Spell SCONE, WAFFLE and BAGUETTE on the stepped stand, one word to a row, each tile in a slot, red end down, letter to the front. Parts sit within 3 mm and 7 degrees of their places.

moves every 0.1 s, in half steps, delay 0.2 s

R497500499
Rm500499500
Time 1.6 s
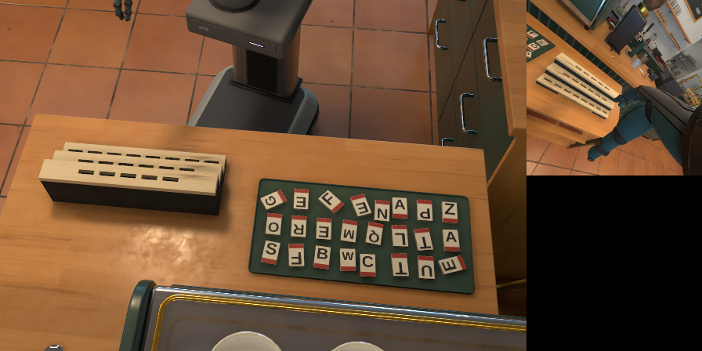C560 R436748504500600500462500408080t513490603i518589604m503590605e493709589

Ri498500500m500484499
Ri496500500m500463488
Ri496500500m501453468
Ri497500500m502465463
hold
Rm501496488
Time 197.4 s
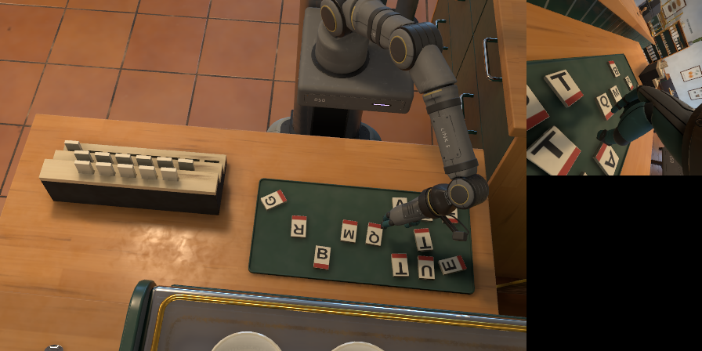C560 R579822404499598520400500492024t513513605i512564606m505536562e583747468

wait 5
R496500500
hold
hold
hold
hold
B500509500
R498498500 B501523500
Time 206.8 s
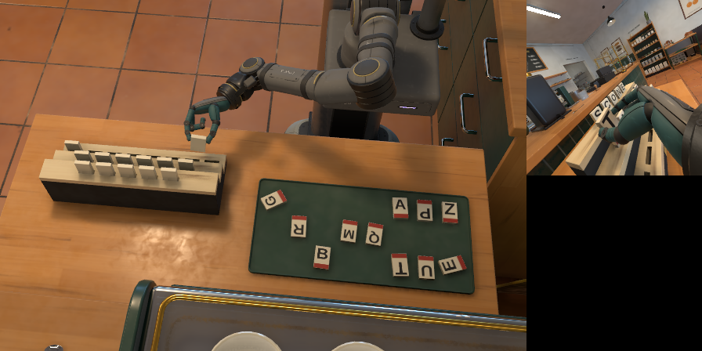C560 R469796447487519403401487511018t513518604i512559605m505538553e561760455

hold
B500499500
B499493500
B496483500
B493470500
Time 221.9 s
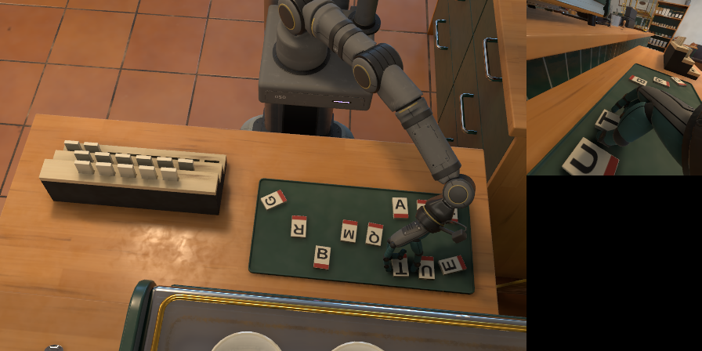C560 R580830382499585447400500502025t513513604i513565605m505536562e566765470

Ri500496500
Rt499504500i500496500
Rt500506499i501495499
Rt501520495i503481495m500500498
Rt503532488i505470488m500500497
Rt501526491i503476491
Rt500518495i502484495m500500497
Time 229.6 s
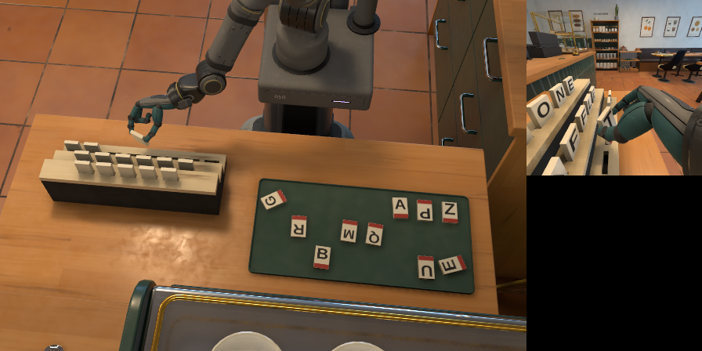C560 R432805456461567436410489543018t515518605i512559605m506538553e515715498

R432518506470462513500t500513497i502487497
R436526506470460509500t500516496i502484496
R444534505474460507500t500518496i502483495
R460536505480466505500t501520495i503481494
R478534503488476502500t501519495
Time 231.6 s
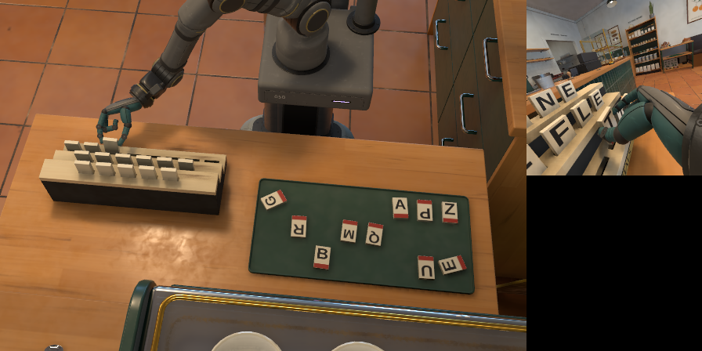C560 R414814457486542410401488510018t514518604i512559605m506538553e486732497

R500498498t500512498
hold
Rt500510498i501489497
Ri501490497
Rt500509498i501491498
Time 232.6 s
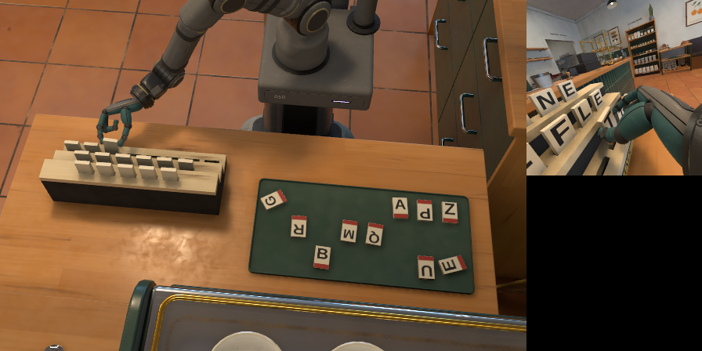C560 R415814457484544412402486511018t513518604i513559605m506538553e486732496

R502508500
R504508498
R504508498
R502508498500500498500
R500508500500500496500
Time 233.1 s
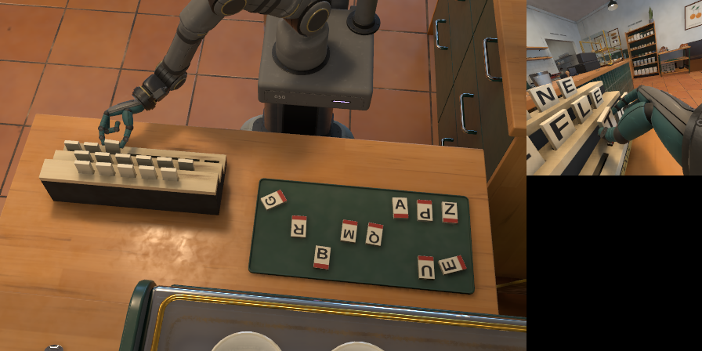C560 R415816457483545412402485511018t513518604i513559605m506538553e486733496

R496510500500500490500
R494510500500500486500
R492510500500500484500
R494508500500500488500
R496508500500500492500
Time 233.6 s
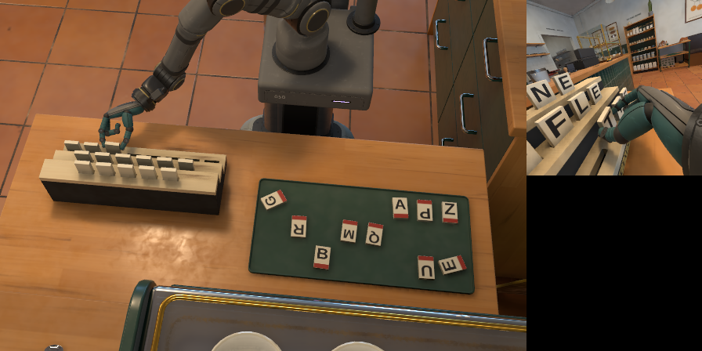C560 R415818457486546412401491511018t513518604i513559605m506538553e486733496

R498506498500500494500
hold
hold
R500500500
hold
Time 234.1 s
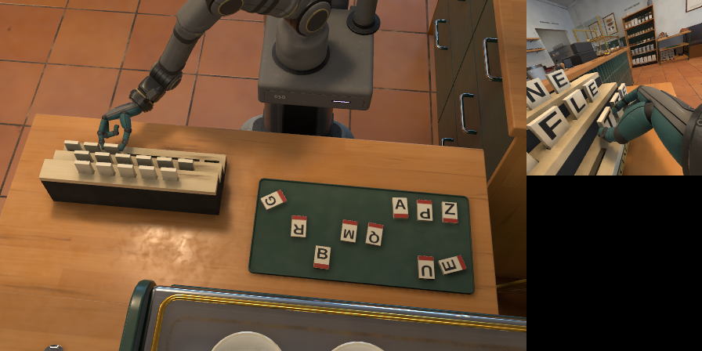C560 R414819457488546412401496511018t514518604i513559605m506538553e485734496

hold
Rt500506499i500494499
Rt500501500i500499500
Rt500499500i500501500
Rt500498500i500501500
Rt500498500i500502500
Rt500497500i500502500
Ri500503500
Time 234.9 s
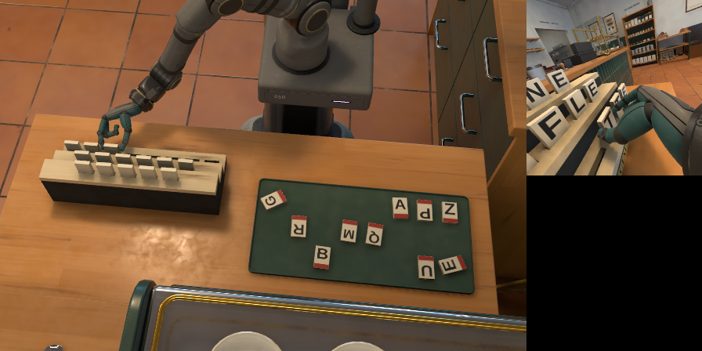C560 R414819457488546412401496511021t513516605i513561606m506538553e485734496

Rm500499502
Rm500500505
Rm500499505
hold
hold
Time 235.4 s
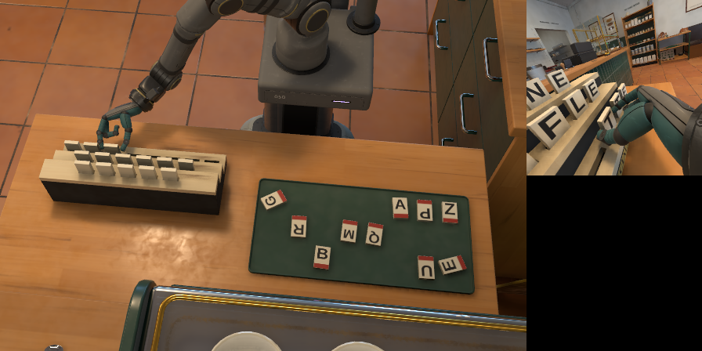C560 R414819457488546412401496511024t513513605i513564606m506537555e485734496

R502498502
R502494510
R510484518500496500500
R525470521500488500500t500501500m500500502
R546454515500474500500m500500503
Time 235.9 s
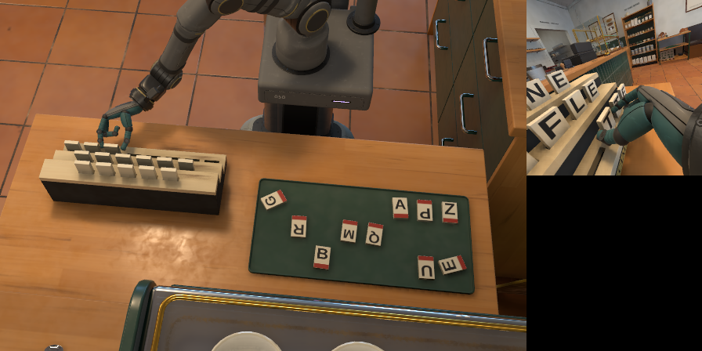C560 R414819458488546412401496511024t513513605i513564606m506536558e485733497

R570440496500458500500m500500503
R591434478500444500500
R611434457500434500500t499500500m500500501
R625442445500430500500m500500501
R634448436502430500500
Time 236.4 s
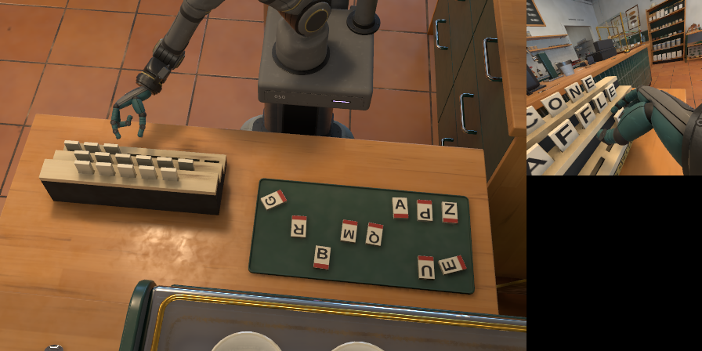C560 R428808458512546412401496485024t513514605i513564606m506536561e490725503

R638456432502432500500
R642460428504434500500
R644466424504434502500
R644472424506436504500
R646478422506440504500
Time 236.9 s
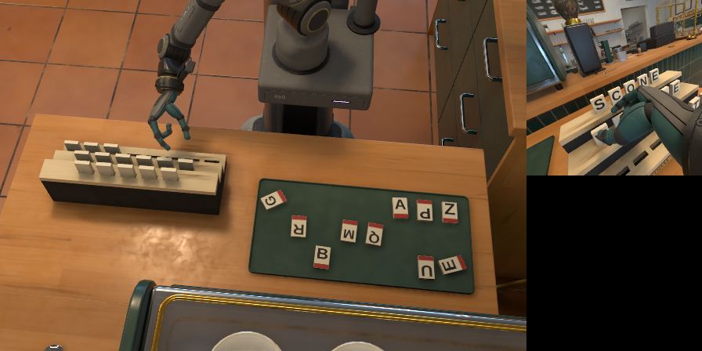C560 R459797445552548429421496439024t513514605i513564606m506536562e500718505

R648480422506442506500
R648484422504444506500
R648488424504446508500
R648492424504448508500
R650496424504452508500
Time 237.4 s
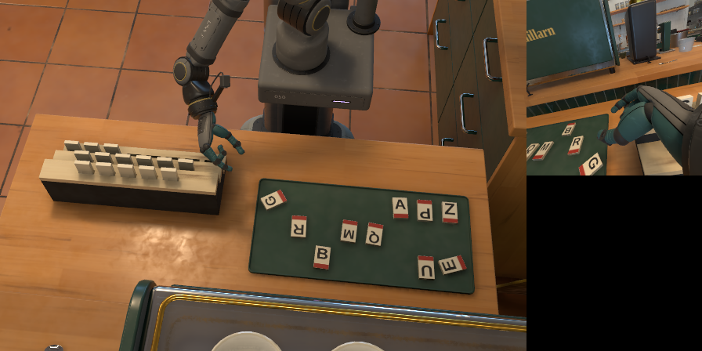C560 R492793429575553461455497411024t513514605i513564606m506536562e509714504

R650500426502454508500
R650504426502456510500
R648506428502458510500
R648510428502460512500
R648514428500464512500
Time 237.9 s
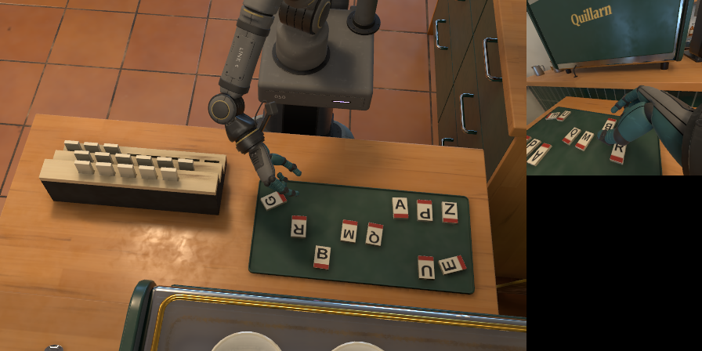C560 R525793414580559491490498400024t513514605i513564606m506536562e515716497

R648520430498466512500
R648524430498470512500
R648530432498476512500
R646536434498482512500
R644544436496490512500
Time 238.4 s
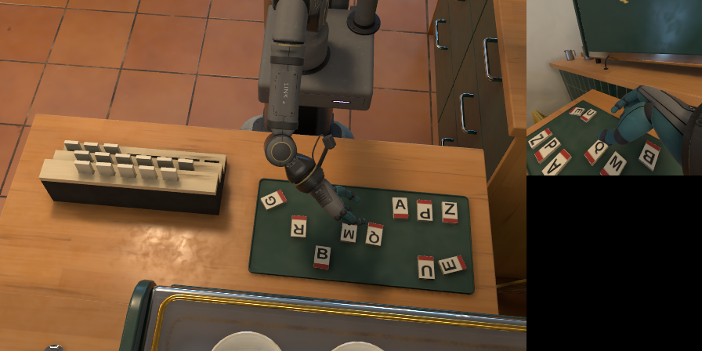C560 R558797399574566513518499402024t513514605i513564606m506536562e521722483

R640554440496496514500
R637566442496500514500
R621576451496502514500
R595580461496502512500
R563572474
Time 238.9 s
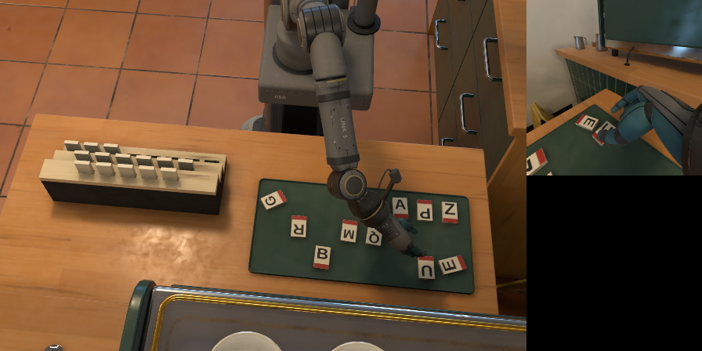C560 R589809386566573517525500403024t513514605i513564606m506536562e534736470

R534556485498502504500
R512536492
R502518496
hold
hold
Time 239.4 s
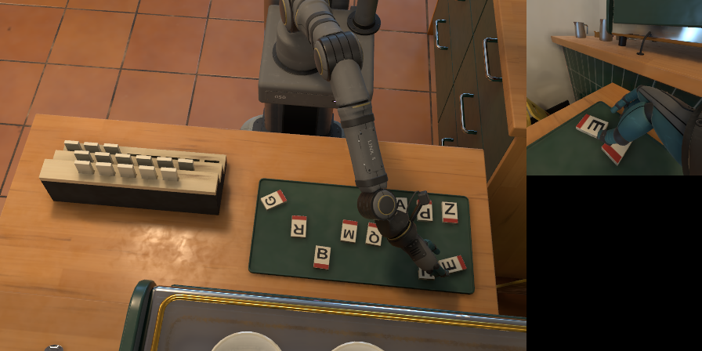C560 R601822381562577516524500403024t513514605i513564606m506536562e543749464

hold
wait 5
R496498502
hold
hold
hold
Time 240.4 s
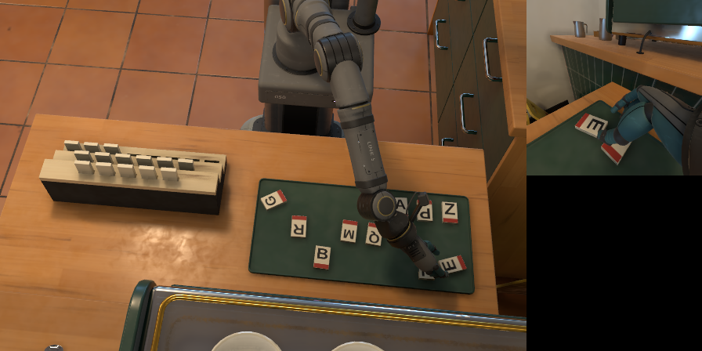C560 R601823381562577515524500403024t513514605i513564606m506536562e543750464

R506504502t500498500i500502500
R514510504
R524520507i500502500
R526524507
R522528507
R514526504
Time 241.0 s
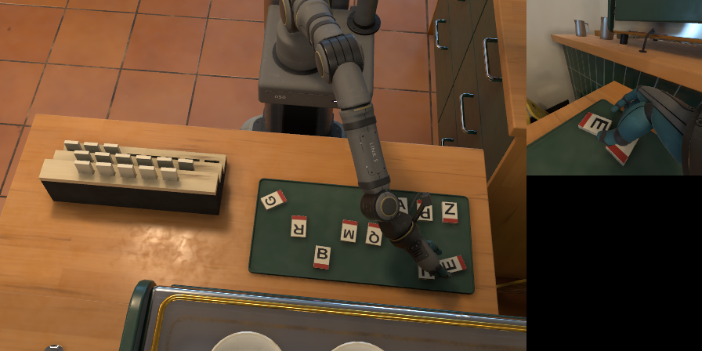C560 R603824382562577515524500403026t512512605i513566606m506536562e544751464

R506522502
R502516500
hold
hold
hold
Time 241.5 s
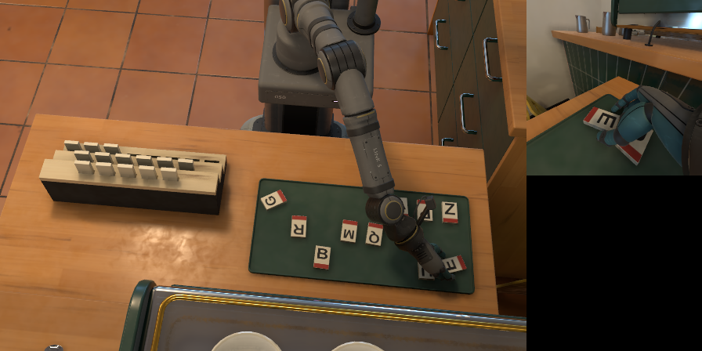C560 R606830383562577515524500403026t512512605i513567606m506536562e546754463

hold
Rt500503500i500497500
Rt500505500i500495500
Rt500505500i500495500
Rt500505500i500494500
Rt499505500i500495500
Rt499501500i500498500
Rt500512497i501486496m500500499
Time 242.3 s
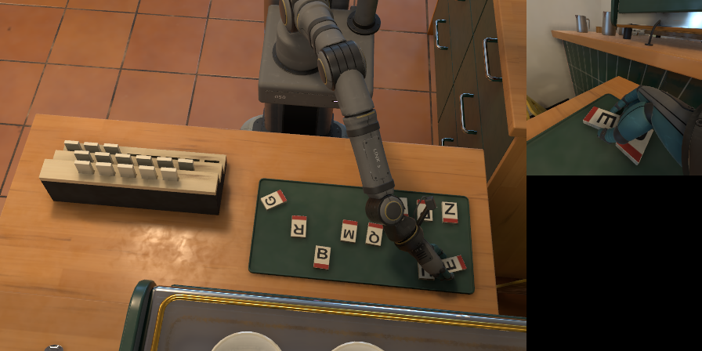C560 R606830383562577515524500403020t513516605i513562606m506536562e546755463

Rt502524492i504475491m500500497
Rt501522494i503478493
Rt500514497i501487497m500500497
Rt501511497i500489497m500500497
R498492500t501511498
R498480502t500510498i501490498m500500497
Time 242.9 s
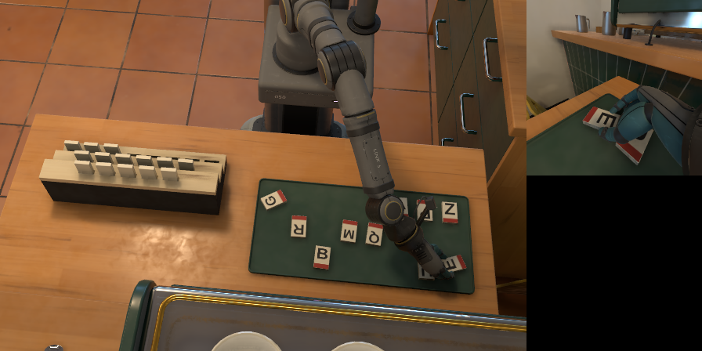C560 R606830383562577515524500403017t513518604i513559605m506536559e546755463

R494458506
R484436512500496500500t501511498m500500497
R463418527500488500500e473432523
R439410542500476500500e457424529
R412416558500466500500t501512497i502488497m500501499e443426532
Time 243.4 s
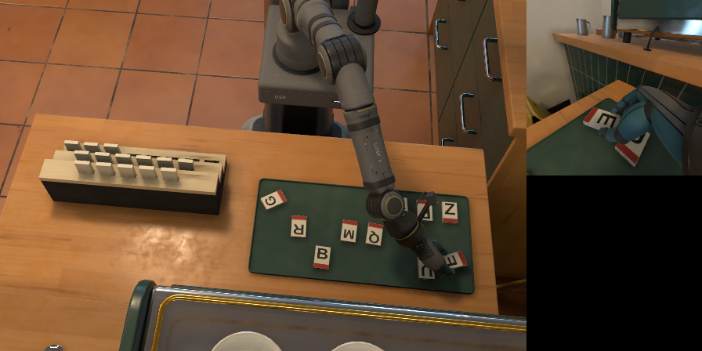C560 R605824384562577516525500403017t513518604i513559605m506536555e545750465

R390426569500458500500t501514497i502486497
R374442573500454502500t501516496i502484496m500501499
R366452576500452504500t501519495i502481494
R360462576496454510500t502521494i503479493
R358468574492454514500t502523493i504478492
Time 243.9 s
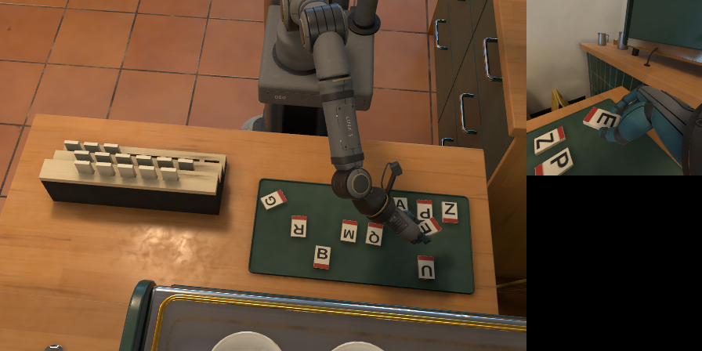C560 R587808396557577529547499412017t513518604i513559605m506537553e534735471

R356474574488456518500i504479493
R354478572485456520500t502522494i502479493
R354482572483458520500
R352484570479460521500
R352486568475460523500e465470543
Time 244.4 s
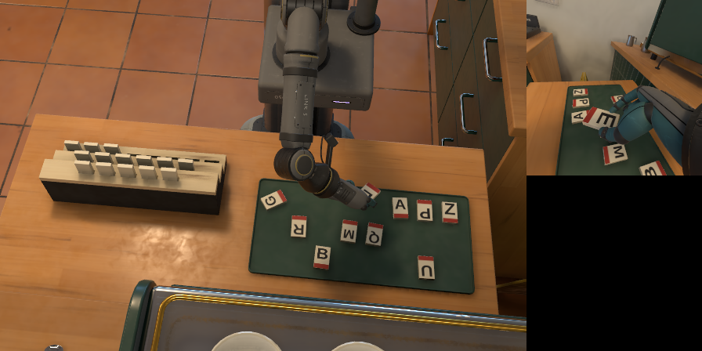C560 R556801412536585539573500432017t513518604i515559605m506538553e525726479

R352488568473462523500t502520494i503481494
R352490568469462523500t502519495i503482495
R352494566467464521500t501518495i503483495
R350496564465466521500
R350498564462466519500t501517496i503484496
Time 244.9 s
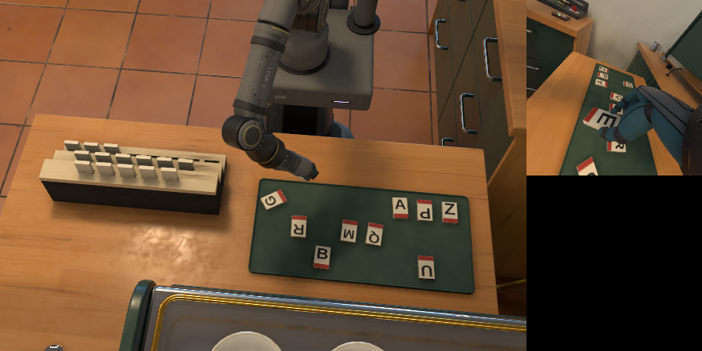C560 R523798427512595528589502455017t514518604i512559605m506538553e518720488

R350500562460468519500t501518495
R352502562458470517500i502483495
R353506558456472515500
R353508556454474515500t501518495i502481494
R351510554450478513500
